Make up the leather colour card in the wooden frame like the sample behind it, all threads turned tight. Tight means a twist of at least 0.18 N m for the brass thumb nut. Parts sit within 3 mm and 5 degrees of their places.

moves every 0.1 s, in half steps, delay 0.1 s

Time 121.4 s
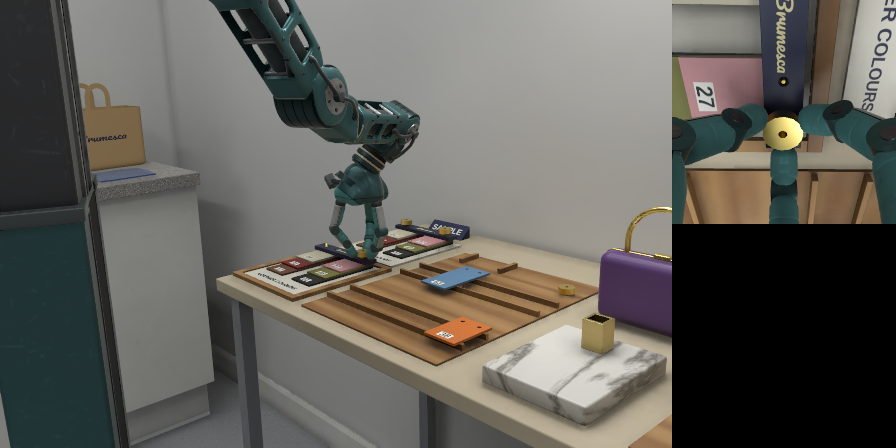C514 R506585548500600500599500515023t500479652i517510652m483510652e487511497

R501498497500618500500t500504498i494497498m506497497
R499498498500620500500t500505498i494496497m506496497
R500498500502618499500t500506497i493496496m507496496
R500500500502618499500t500507497i492495496m508495496
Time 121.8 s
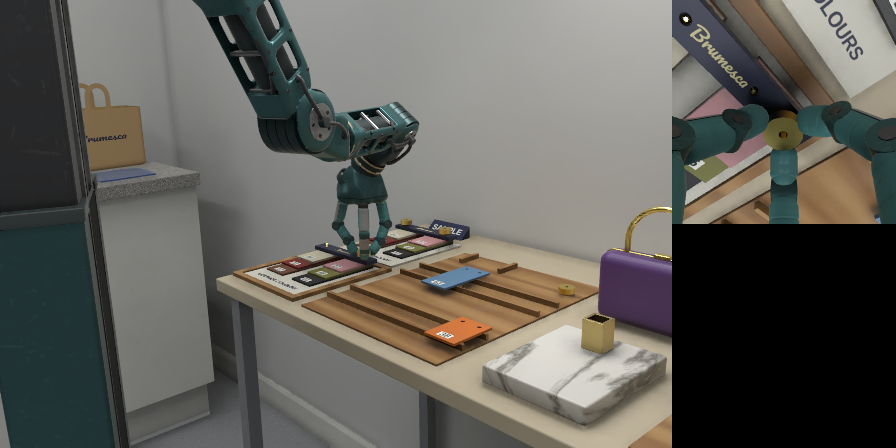C514 R506585547500600499581499441021t500480652i516509652m484509652e481520485

R499500498502618499500t500506497i493496496m507496496
R499498498502614499500t500502499i497498498m503498498
R499498498502608499500t500499500i501500500m499500500
R498498501502566499500t500499500
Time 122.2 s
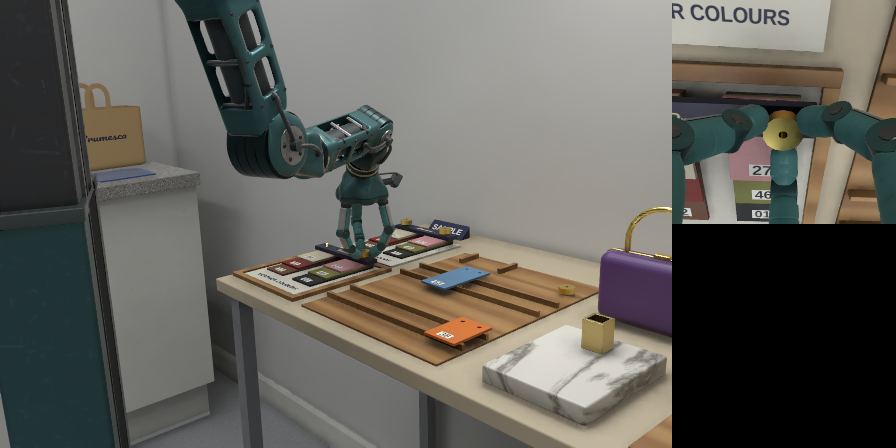C514 R506585547500600499511499401021t500480651i516509651m484509651e471525475

R497498499500486500500t500498500i502501500m499501500
R499498498498420501500t500498500i502501500m498501500
R502498499500390500500t500498500i502501500
R501498502501382502500i502501500m497502500
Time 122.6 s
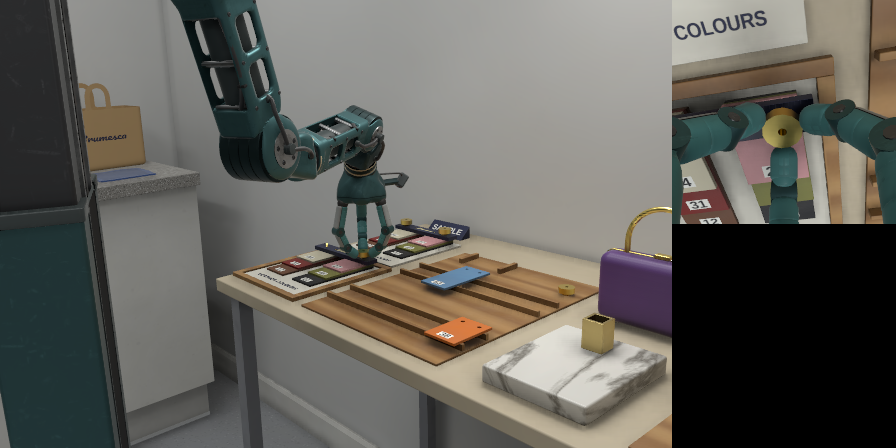C514 R506584547500600499508499400026t500477652i518510651m483510652e471525475

R501498502501382502500i502501500m497502500
R502500503500382500500t500502501i498499501m502499501
R501502502500382500500t500503501
R499500503498382501500t500504501i497498501
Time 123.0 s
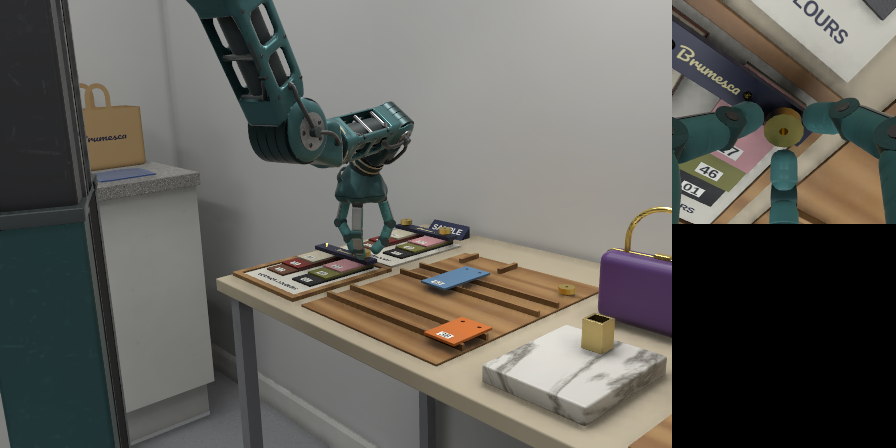C514 R506584547501600500580499440029t500476652i520511652m480511652e480520484

R498500501498382501500t500502499i498499499m502499499
R498500501499410503500t500505498i493496497m506496497
R500500500501496502500t500508496i490494495m510494495
R500500500500576500500i490494495m510494495
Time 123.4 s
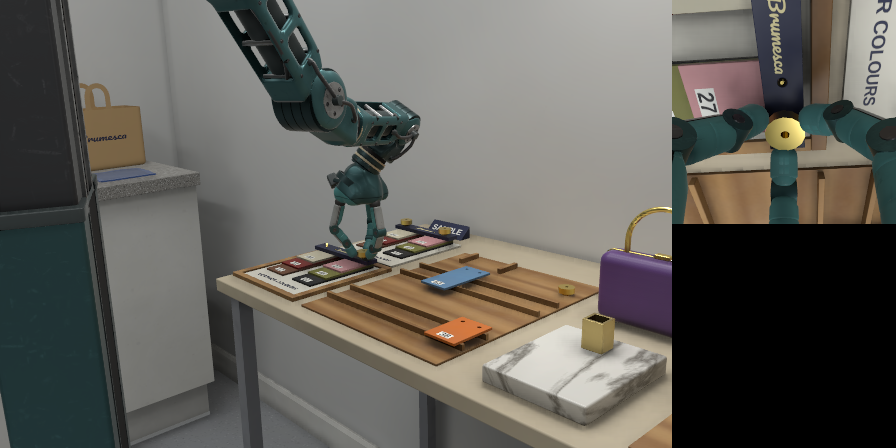C514 R506585547500600500599500514022t500480652i517510652m483510652e487511497

R501500497499612498500t500505498i493496497m507496497
R502500499500618500500t500506498i491495496m508495496
R500500500502618499500t500507498m509495496
R500500500502618499500t500507497i490494495m510494495
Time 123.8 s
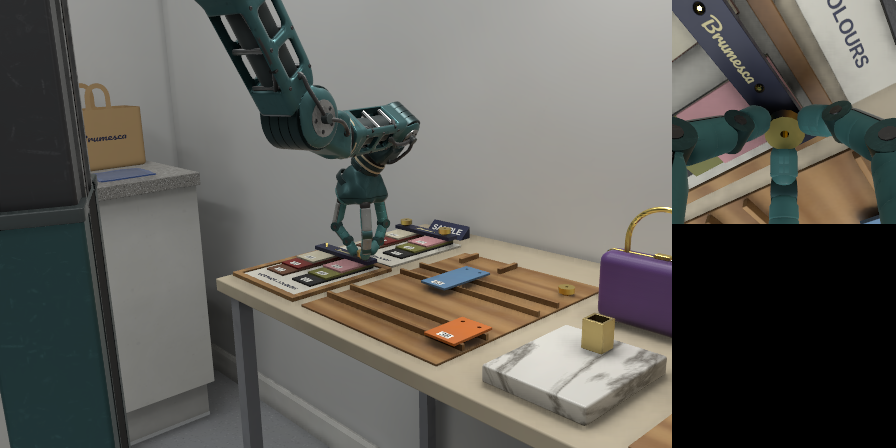C514 R506585547500600499587499451020t500481652i516509652m484509652e482518487

R499500498502618499500
R501500497500616500500t500505498i493496497m507496497
R501500497500610500500t500501500i498499500m501499500
R499500498502596499500t500499500i501500500m499500500
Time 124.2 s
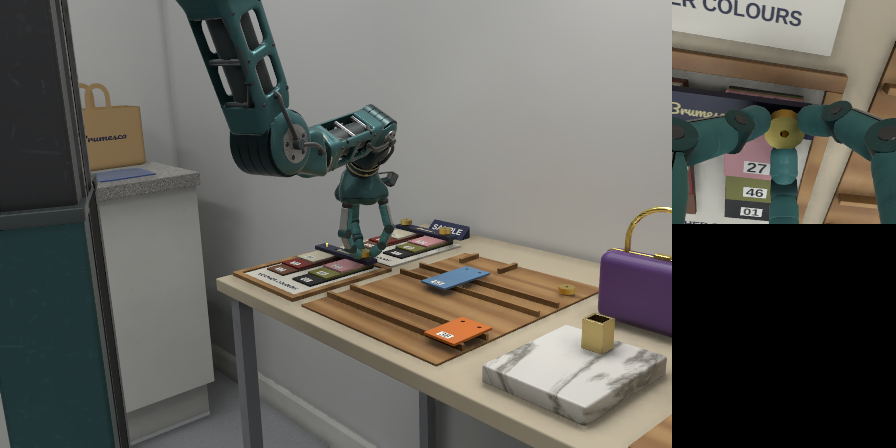C514 R506585547500600499520499402020t500481652i516509652m485509652e472525476

R499498498502528499500t500499500i501501500m499501500
R501498497500448500500t500498499i502501499m498501499
R502498499497400499500i502501500m497502500
R501498502500386500500t500497500i503502500m497502500
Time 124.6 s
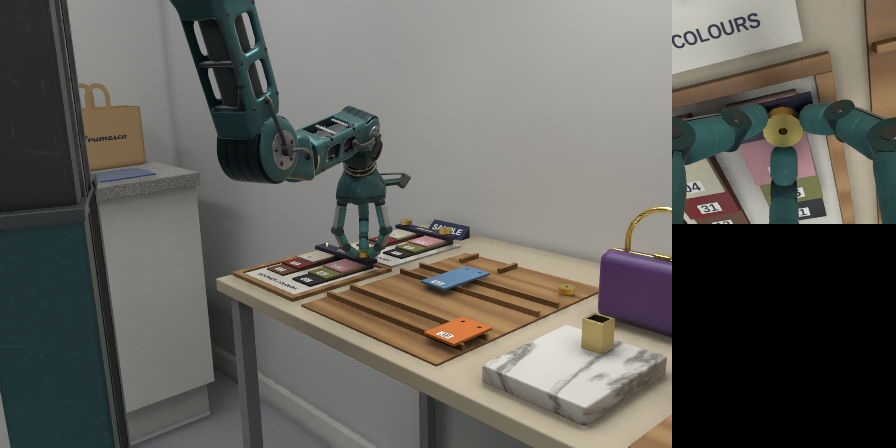C514 R506584547500600500499500400024t500478652i518510652m483510652e470526474

R499498503501382502500t500498500
R501500502501382502500t500499501i500500501m500500501
R501500502500382500500t500504500i496498500m503498500
R501500502500382500500m504498500
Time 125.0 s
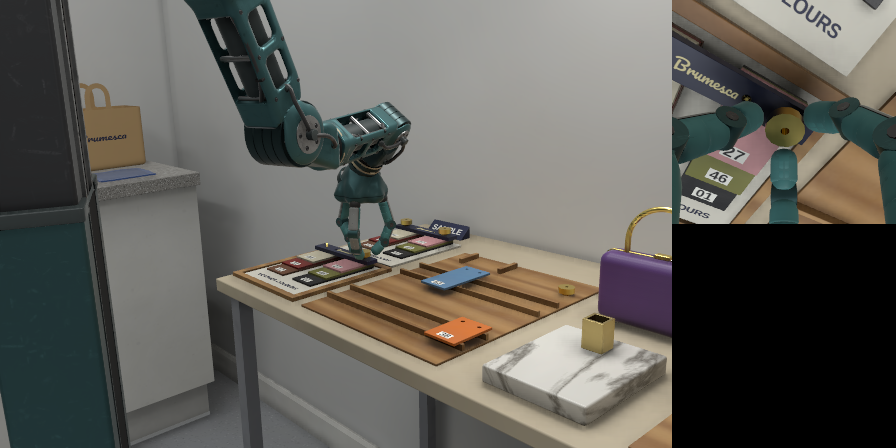C514 R506584547500600500573500432030t500476652i520512652m480511652e479521483

R499500503498382501500t500505500m503498500
R501502502498386501500t500501499i496498498m503498498
R498500501501450502500t500504498i493496496m507496496
R498500501500540500500t500506497i490494495m509495495
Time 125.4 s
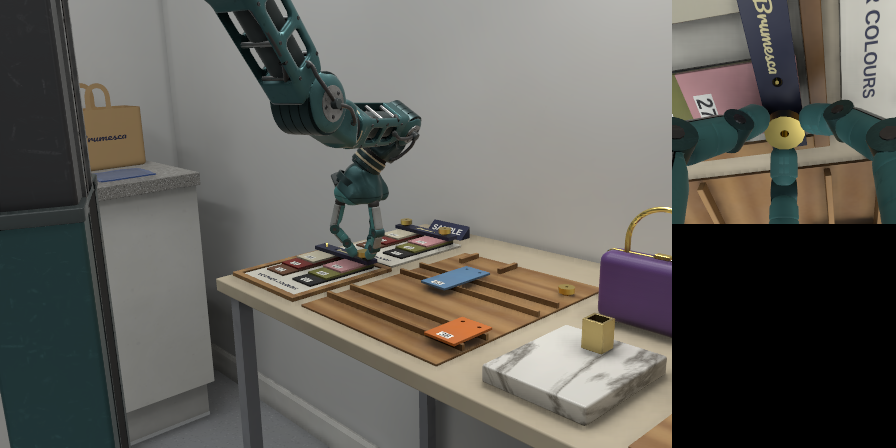C514 R506585547501600500600499510023t500480652i517510652m483510652e487512497

R501500497500600500500t500505498i494496497m505497498
R501498497500618500500t500504498i496497498m504497498
R499498498500618500500t500505498i495497498m505497498
R500500500502618499500i493496497m507496497
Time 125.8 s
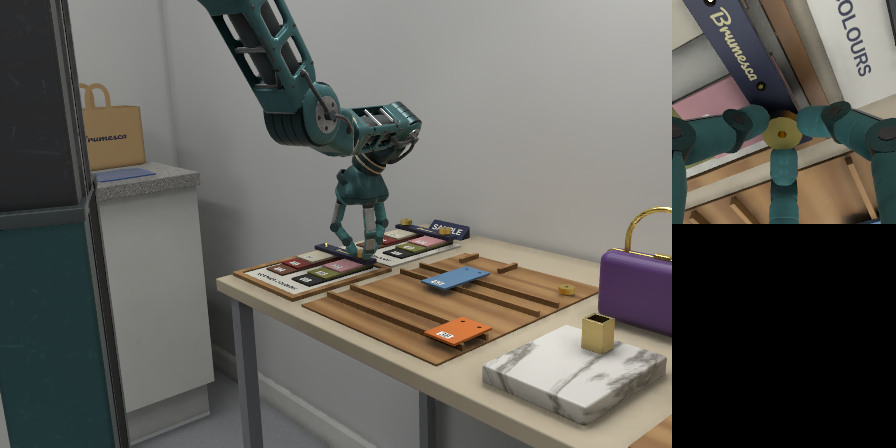C514 R506585547500600499592499460021t500480652i516509651m484509651e483517488

R500500500502618499500t500506497i492495496m507495496
R499498498500618500500i493496497m506496497
R499498498500614500500t500503499i497498499m503498499
R497498499502608499500t500499500i501500500m499500500
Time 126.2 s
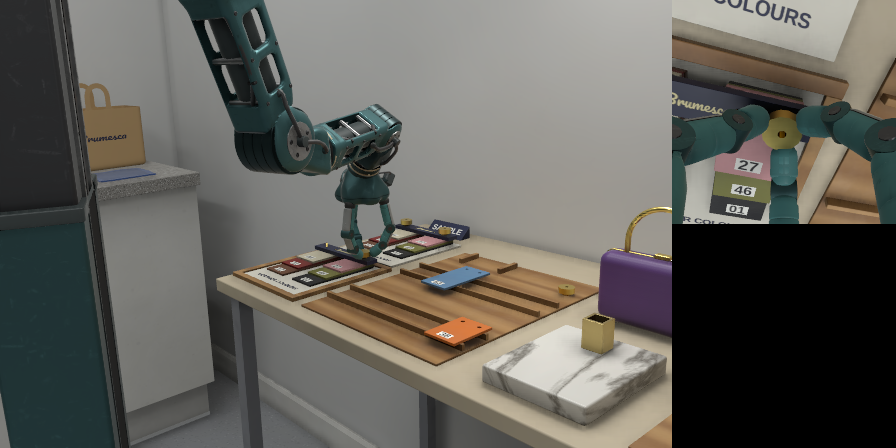C514 R506585547500600499530499405020t500480651i515509651m485509651e473524477

R498500501502586499500t500499500i501501500m499501500
R498500501502546499500t500498500i502501500m498501500
Rt500498500i502501500m498501500
R500500500t500498500i502501500m498501500
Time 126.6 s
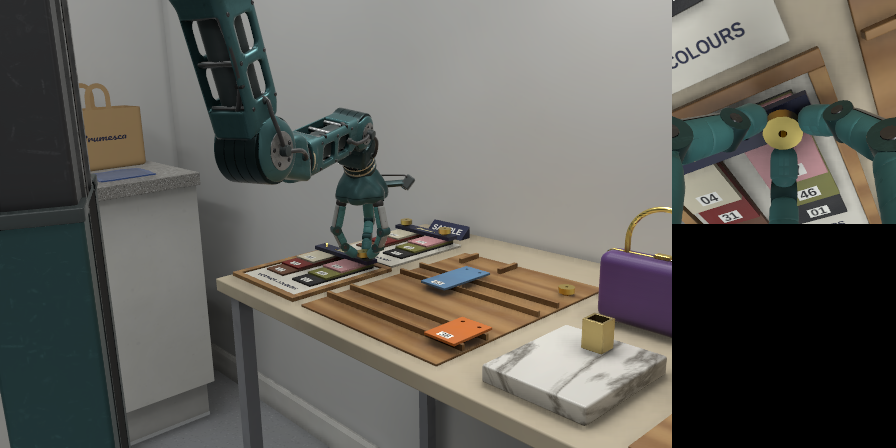C514 R506584547500600500472500404024t500479652i517510652m482510652e468526473

Ri503502500m498501500
R499500498500480500500t500499500m497501500
R499500498498440501500t500498501i503501501m498501501
R500498500498406501500m498501501
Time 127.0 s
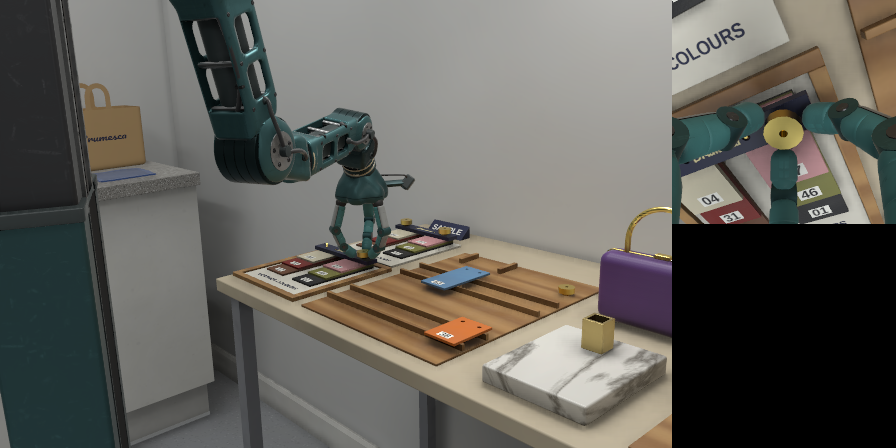C514 R506584547500600500476500403029t500477652i520512652m480511652e468526473

R501496502500388500500
R503498501501384502500
R504498502501382502500
R502500503501382502500t500504500i496498500m504498500
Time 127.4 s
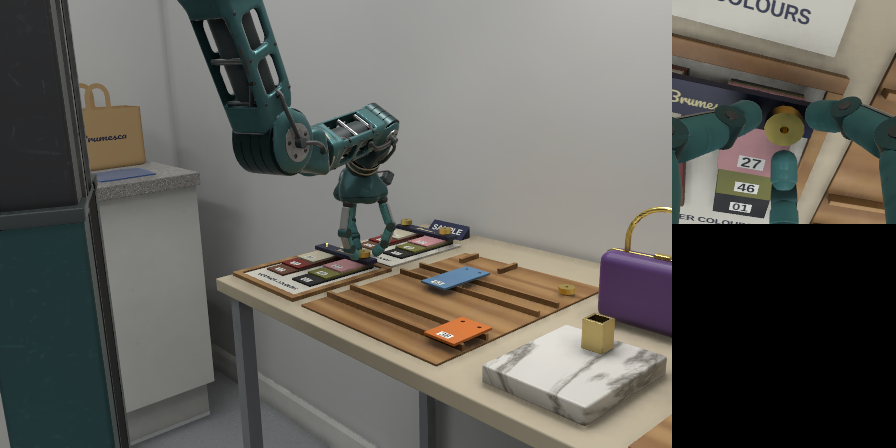C514 R506584547500600499548499412033t500475653i521512653m479512653e475523479

R501502502500382500500t500505500i495497500
R500502500500382500500t500506500m505497500
R498500501500382500500t500503499i496498499m504498499
R498500501499410503500t500506497i492496496m508495496
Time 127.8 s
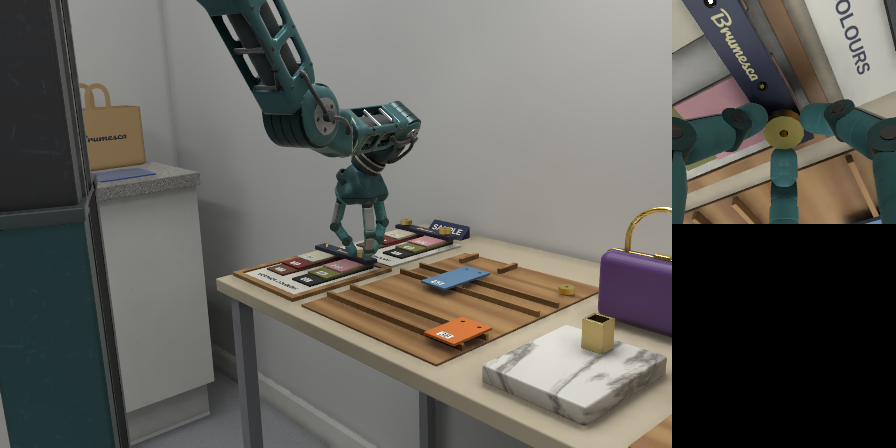C514 R506585547501600500598499479024t500480653i517510653m482510653e484516491

R498500501498496501500t500509496i488493494m511494494
R500500500500576500500t500507497i490494495m509495495
R501498497500612500500t500504499i493496497m507496497
R501498497500618500500t500505498i492496496m508496496
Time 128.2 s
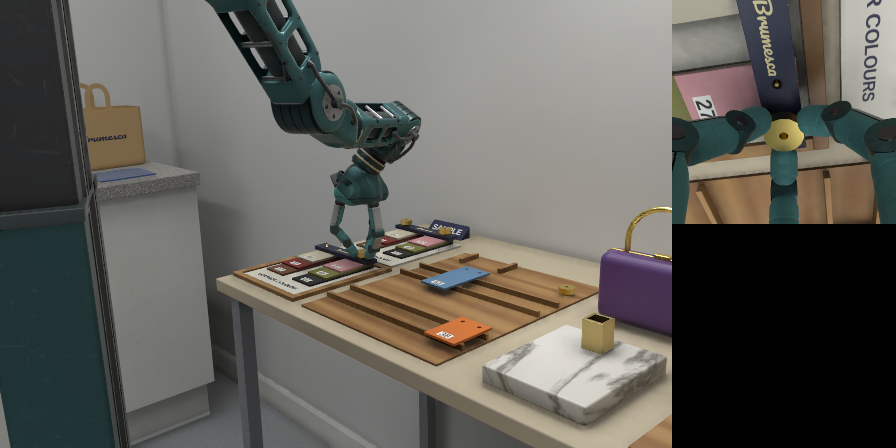C514 R506585548500600500600500491020t500482652i516509652m484509652e485514493

R499500498500618500500i491495496m509495496
R499500498502620499500t500507497i490494495
R499500498502620499500m510494495
R499500498501616497500t500505498i493496497m506496497
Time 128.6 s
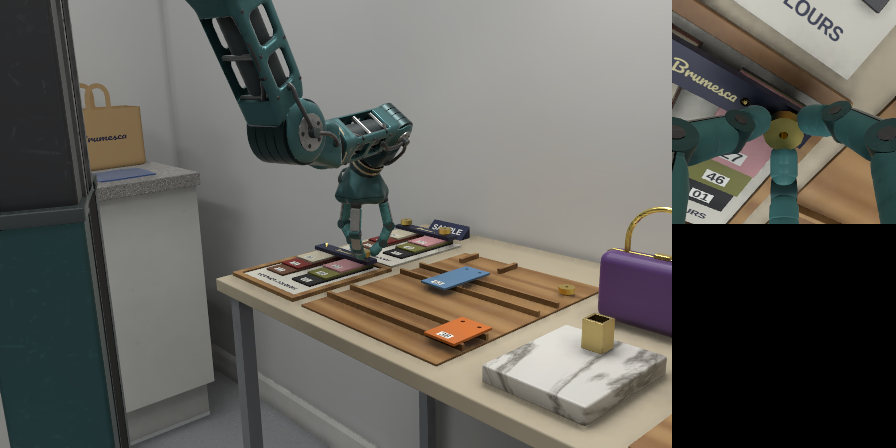C514 R506585547500600499559499419020t500482652i516509652m484509652e477522481

R499498498501610497500t500501499i498499499m501499499
R500498500502596499500t500499500i501500500m499500500
R500498500502528499500t500499500i501501500m499501500
R500498500501450497500t500498500i502501500m498501500
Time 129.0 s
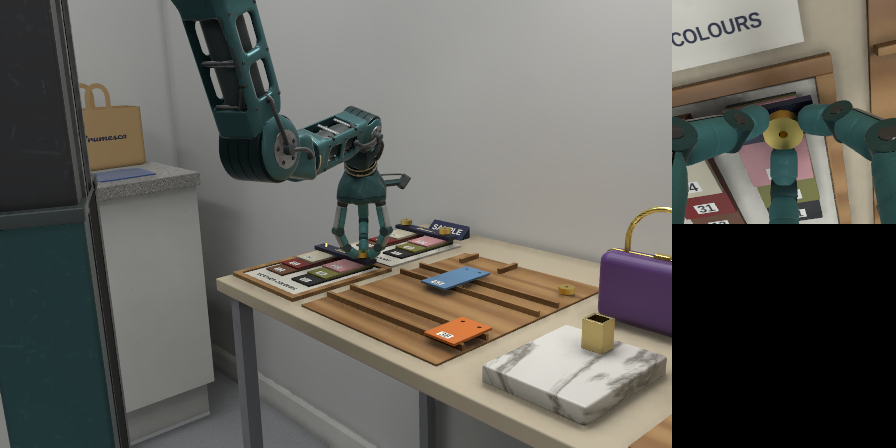C514 R506585547499600499485499401022t500480652i517510652m483510652e469526474

R503498501499400498500t500497500i502501500m498501500
R503498501500386500500t500496500i503502500m497502500
R502498503501382502500
R501498502501382502500t500501500i499499500m500500501
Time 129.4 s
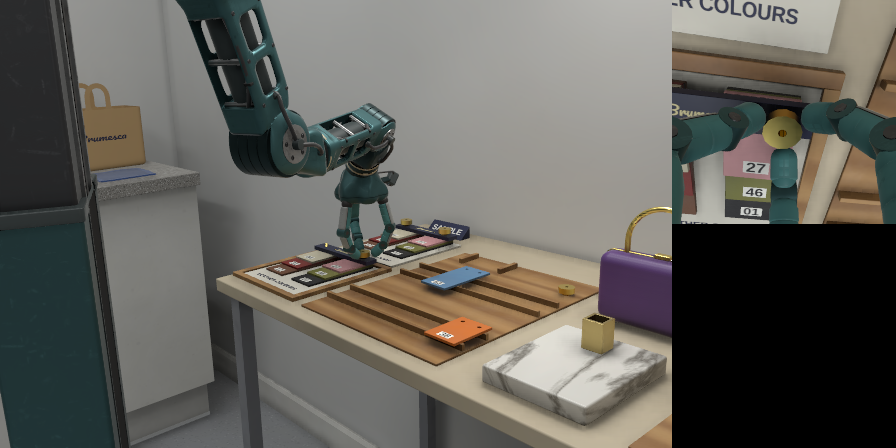C514 R506584547501600499539499408028t500477652i519511652m481511652e474524478

R501498502501382502500t500504500i496498500m503498500
R501502502500382500500t500504500m504498500
R501502502500382500500i499499500m501499500
R500502500498384501500t500503499i496497498m505497498
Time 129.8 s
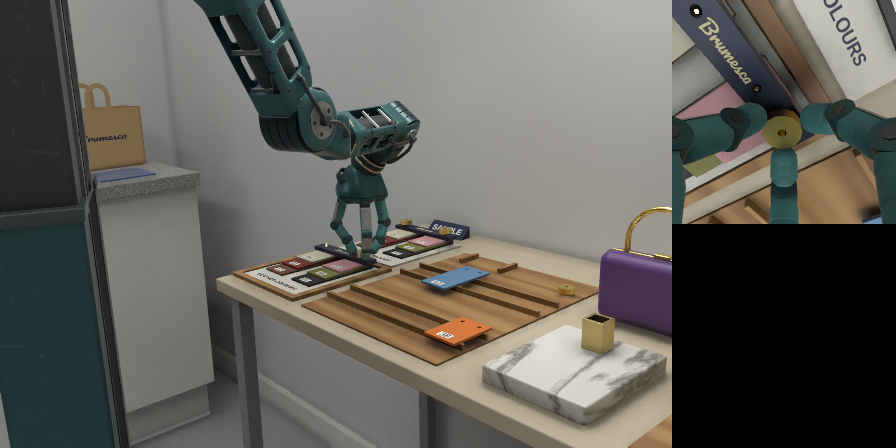C514 R506584547501600500595499468025t500479652i518510653m482510652e483517489

R498500501498450501500t500506497i492495496m508495496
R500500500500542500500t500508497i490494495m511494495
R501500497500600500500t500506497i492496496m508495496
R501498497500616500500m509495496
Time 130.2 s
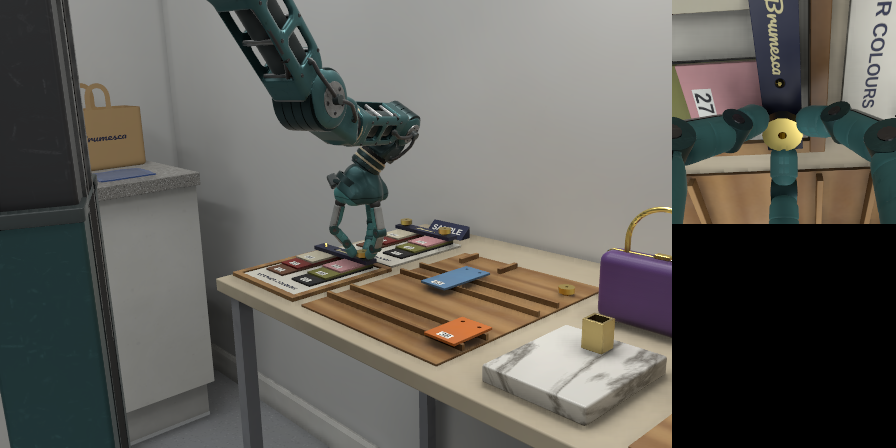C514 R506585548501600500600499501021t500480652i515509651m484509652e486513495

R499498498500618500500t500507497i492495496m510494495
R500498500502620499500m509494495
R500498500502620499500
R499498498502618499500t500506498m508495496
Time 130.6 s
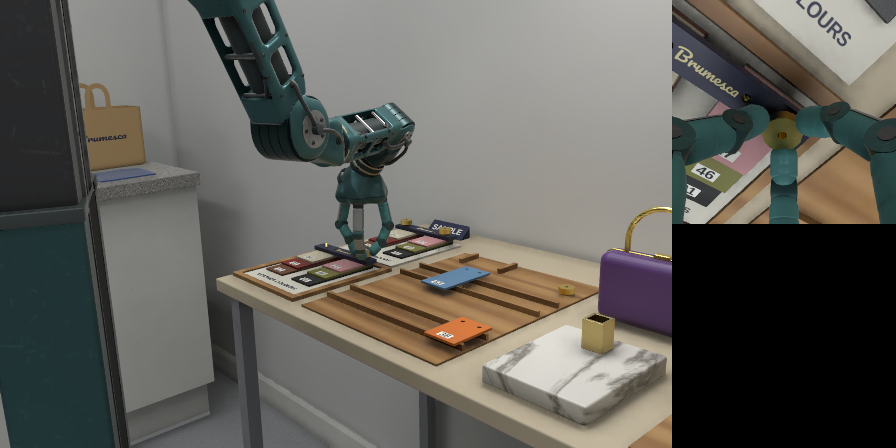C514 R506585547500600499567499426020t500480652i515509651m484509652e478521482

R499498498502614499500t500503499i497498498m504498498
R499498498502608499500t500499500i501500500m499500500
R498498501502566499500
R498498501502484499500t500498500i502501500m499501500
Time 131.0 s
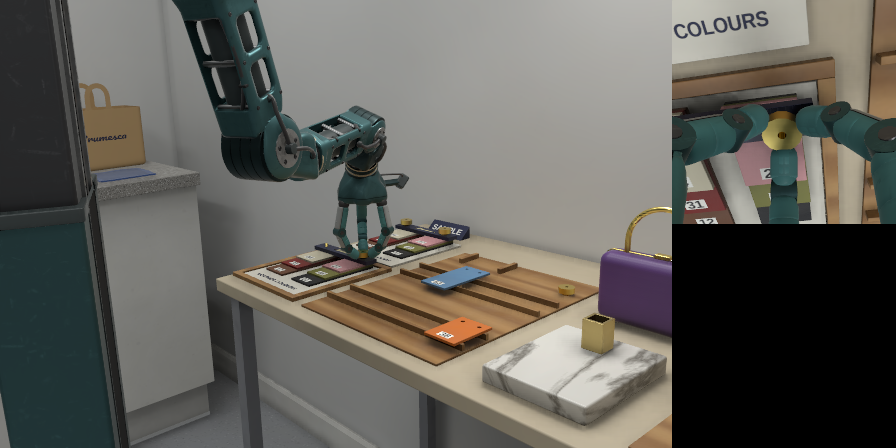C514 R506585547499600499491499400022t500480652i516509651m483510652e470526474

R500498500500420500500t500498500i502501500m498501500
R501498502500392500500t500497500i502501500
R501498502500384500500
R501498502500380500500i503502500m497501500
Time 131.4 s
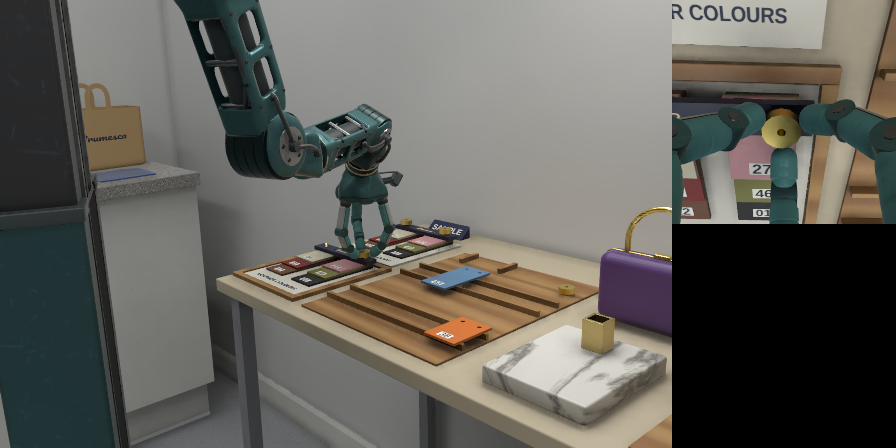C514 R506584547500600499528499404027t500477652i518510652m481511652e473525477

R501500502501382502500t500503501i498499501m503498501
R501502502499382503500
R501502502498382501500t500504500m504498500
R499500503500382500500t500503499i497498499m504498498
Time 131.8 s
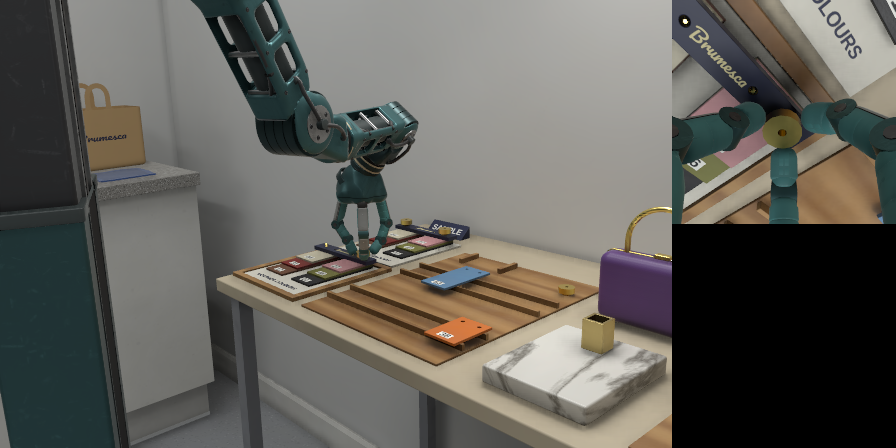C514 R506584547500600500591500459026t500478653i518511653m482510653e483518488

R498500501500410500500t500507497i493496496m508495496
R500500500500496500500t500510496i489494494m511493494
R502500499500576500500t500507497i491495495m510494495
R501498497500612500500t500507497i491495496
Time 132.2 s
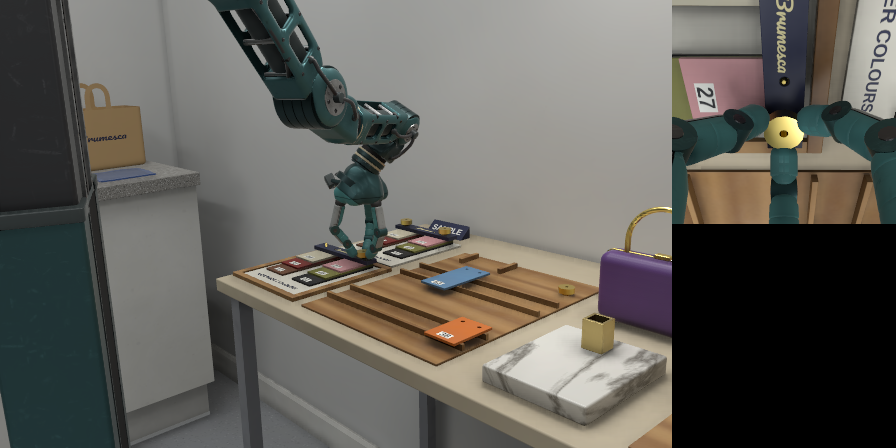C514 R506585548501600500600499510020t500480652i516509652m485509652e487512496

R501498497500618500500t500508497i490494495m510494495
R499500498500618500500
R500500500502618499500
R499500498502620499500
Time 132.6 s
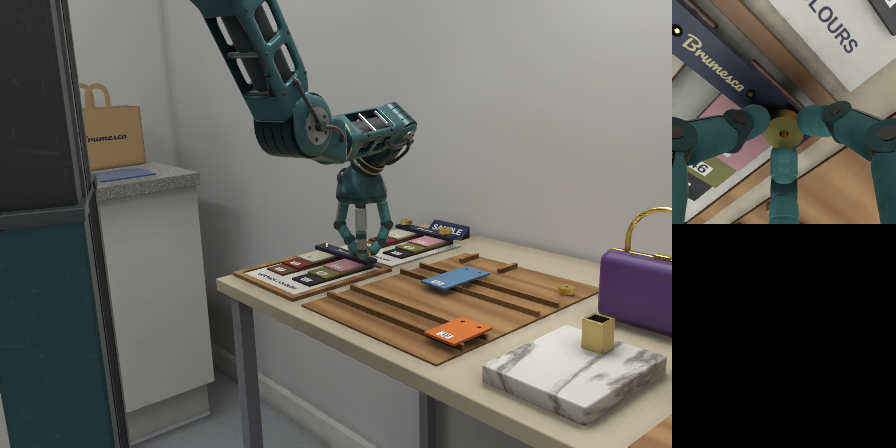C514 R506585547500600499575499433020t500481652i516509652m485509652e480520484

R499498498502616499500t500505498i493496497m507496497
R499498498502610499500t500501499i498499499m502499499
R499500498502600499500t500499500i501500500m499500500
R500498500502566499500t500499500i501501500m499501500
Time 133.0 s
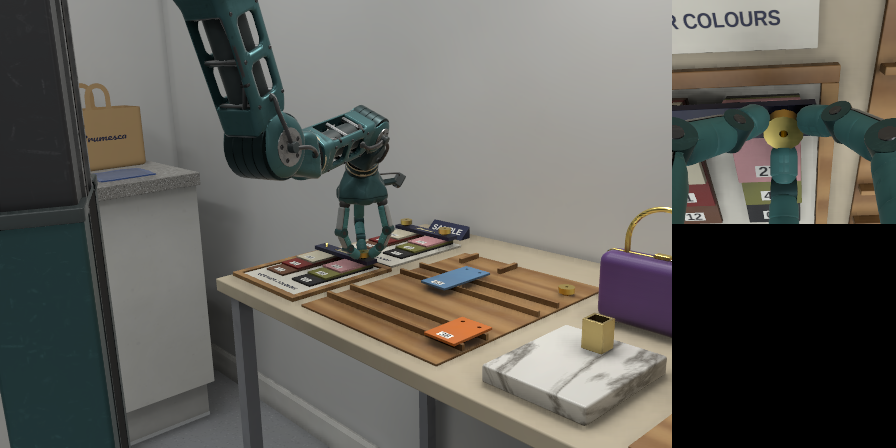C514 R506585547500600499501499400021t500480652i516509652m484509652e470526475

R498498501500528500500t500498500i502501500m499501500
Rt500497500i502501500m498501500
Rt500497500i503502500m497502500
R500502500500498500500
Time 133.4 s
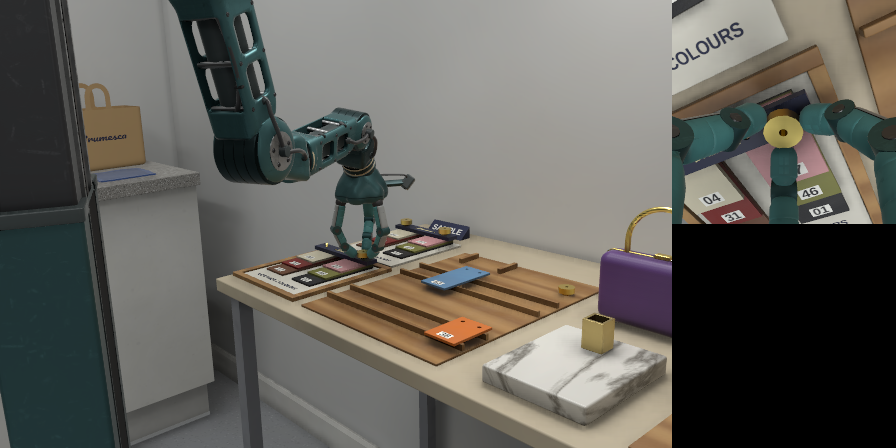C514 R506584547500600500472500404026t500478652i518510652m482510653e468526473

R500500500500468500500t500499500i502501500m497502500
R501498497498428501500t500499500i502501500
R502498499500400500500
R501498502500388500500
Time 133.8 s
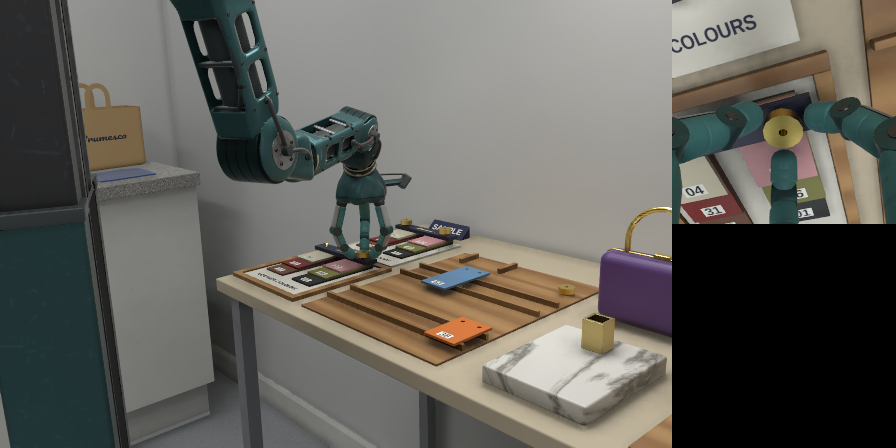C514 R506584547500600499495499400032t500476652i521512652m479512653e470526474

R502498503500382500500
R502498503501382502500
R501500502501382502500t500505500i496498500m505497500
R501502502500382500500
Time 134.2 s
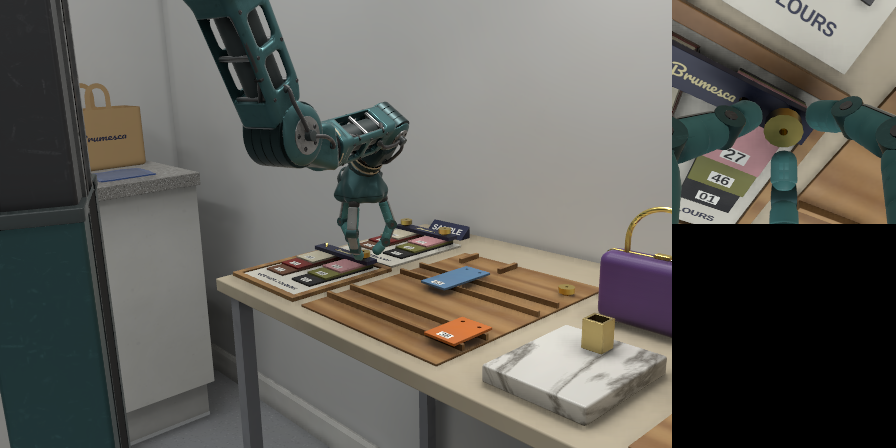C514 R506584547501600500570499429033t500475652i522513652m478513653e478521482

R501502502500382500500t500505500m505497500
R500500500498382501500t500501500i499500500m502499499
R498500501498432501500t500504498i496498498m505497497
R500500500500524500500t500507496i492495496m509495495
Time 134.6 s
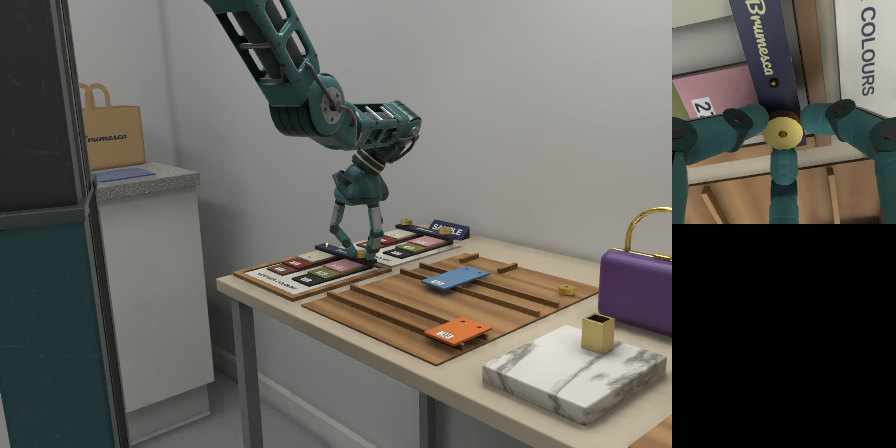C514 R506585547501600500600499506024t500479653i518510652m483510653e486512496

R502500499500592500500t500507497i492495496m509495496
R502498499500616500500t500505498i495497498m507496497
R502498499500618500500t500506498i494496497m507496497
R500500500502618499500t500505498i495497498m506496497
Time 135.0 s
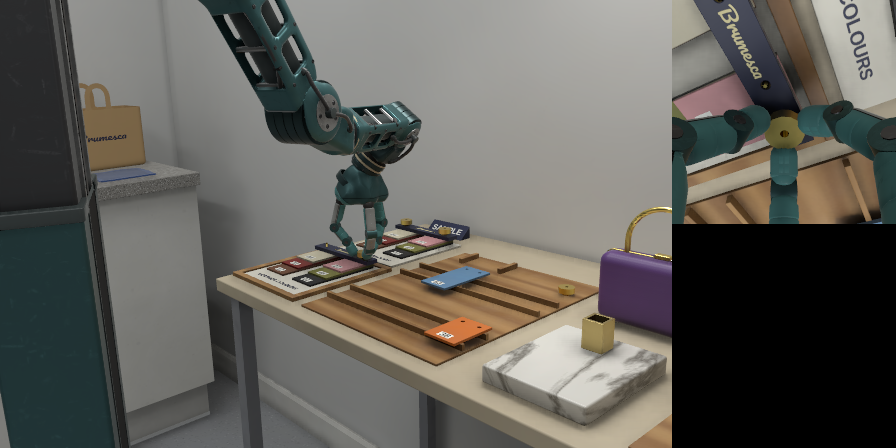C514 R506585547500600499593499464021t500481652i516510651m484509652e483517489

R499500498502618499500
R499500498502618499500t500506497i493496497m508495496
R499500498502616499500t500503499i497498499m504498499
R498500501502610499500t500501500i501500500m499500500
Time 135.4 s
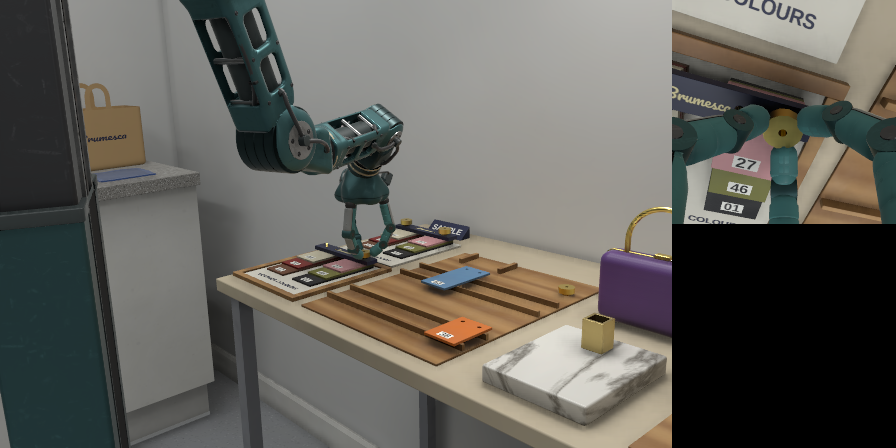C514 R506585547500600499535499406020t500480652i516509651m485509651e474524477

R498500501502592499500t500499500m498501500
R501500502500554500500i502501500m498501500
R500500500500520500500t500498500i502501500m498501500
Rt500498500i503501500m498501500
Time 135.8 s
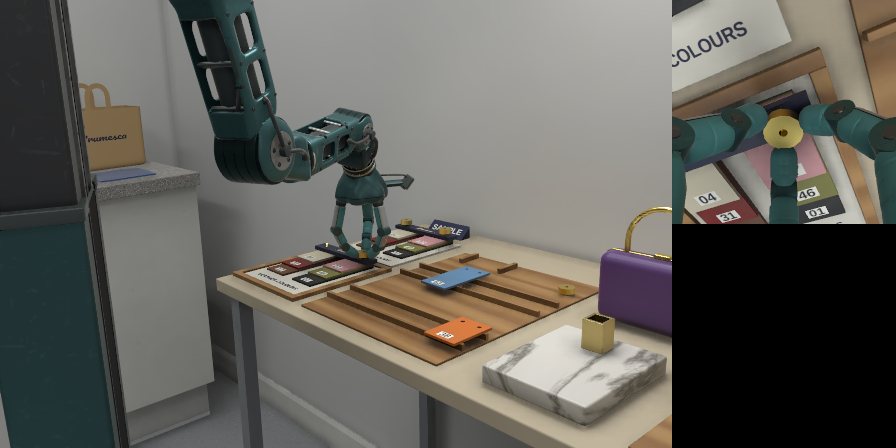C514 R506584547500600500473500404024t500479652i518510651m483510652e468526473

Rt500498500m497501500
R499500498500486500500t500498500m497502500
R499500498498450501500t500498500i502501500
R500498500498418501500i502501501
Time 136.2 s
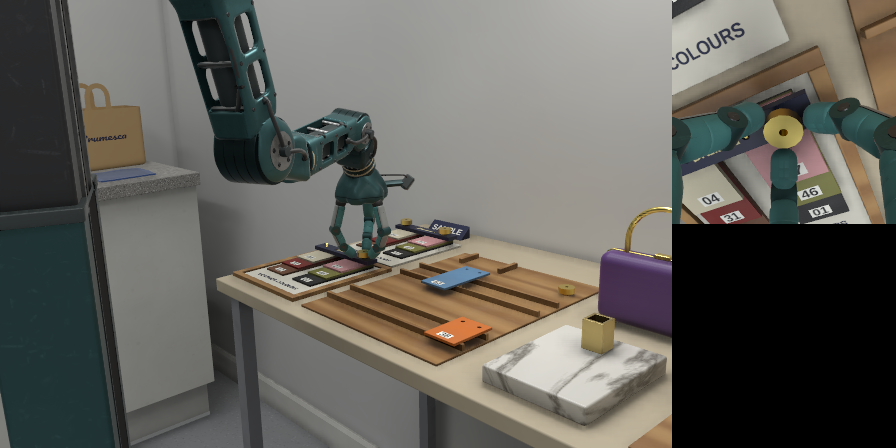C514 R506584547500600500475500403030t500476652i520512651m480511652e468526473

R501496502501402502500m499501501
R503498501501398502500
R503498501500398500500
R501500502500398500500t500503500i497498500m503498500
